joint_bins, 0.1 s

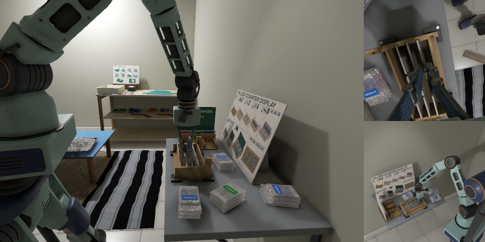R joints 22 45 38 111 -44 38 -33, 487 64 78, 1 0 -100, -97 23 -1, 10. Torso joints 405. Base. Camera 260 -550 400, 31 91 -28, 95 -31 3

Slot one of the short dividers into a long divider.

123 126 134 126 123 130 116 22 128 128 128 128
